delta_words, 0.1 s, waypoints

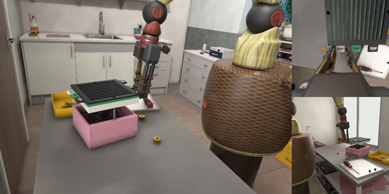R -5 270 720, -12 99 -6, -57 -2 82, 30. Camera 434, 3 37 93, 100 -7 0

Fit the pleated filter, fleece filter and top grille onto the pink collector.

R down 8 tipleft 1 close 8
